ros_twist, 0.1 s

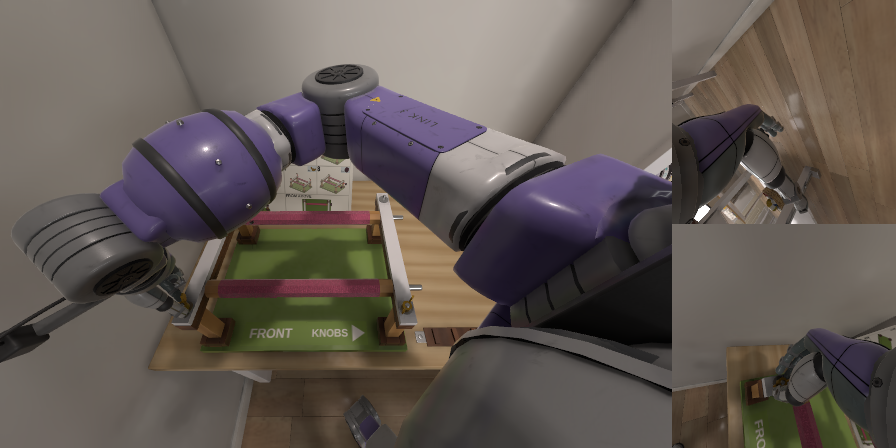R 414 63 956, -19 -3 -98, 96 19 -19, 18, tips 15 30 125, 24 63 125, 6 63 126, -10 40 66. L -196 247 483, -65 -65 -40, 31 -70 64, 96, tips 15 12 123, 21 -106 124, 4 -106 125, -13 -107 122. Base. Head -40 50. Camera 140 -50 1324, 49 -42 -76, -64 -76 0

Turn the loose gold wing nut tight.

right_twist: {linear: {x: 0.000, y: 0.000, z: 0.000}, angular: {x: 0.00, y: -0.03, z: -0.73}}
right_gripper: {position: 0.016}
right_thumb: {thumb_x: 0.000, thumb_y: 0.000, thumb_z: 0.000}
right_index: {index_x: 0.000, index_y: 0.000, index_z: 0.000}
right_middle: {middle_x: 0.000, middle_y: 0.000, middle_z: 0.000}
right_ring: {ring_x: 0.000, ring_y: 0.000, ring_z: 0.000}
left_twist: {linear: {x: 0.000, y: 0.000, z: 0.000}, angular: {x: 0.00, y: 0.00, z: 0.00}}
left_gripper: {position: 0.096}
left_thumb: {thumb_x: 0.000, thumb_y: 0.000, thumb_z: 0.000}
left_index: {index_x: 0.000, index_y: 0.000, index_z: 0.000}
left_middle: {middle_x: 0.000, middle_y: 0.000, middle_z: 0.000}
left_ring: {ring_x: 0.000, ring_y: 0.000, ring_z: 0.000}
cmd_vel: {linear: {x: 0.000, y: 0.000}, angular: {z: 0.00}}
head: {pan: 0.00, tilt: 0.00}
